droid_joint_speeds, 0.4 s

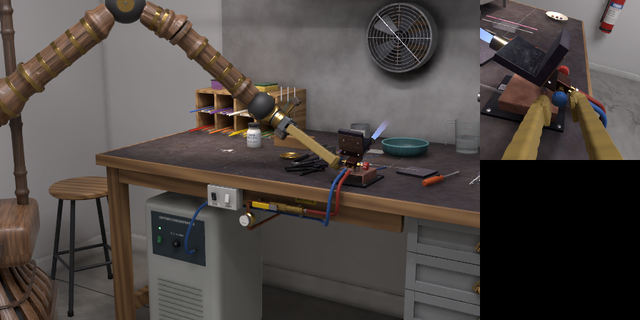R joints -88 48 85 84 -39 -79, 254 1176 869, 64 60 -49, 77 -54 35, 31. Camera 2232 477 1363, -95 19 -23, 20 98 -1

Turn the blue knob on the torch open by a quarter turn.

[0.00, -0.01, 0.01, 0.00, 0.00, 0.00, 0.70]
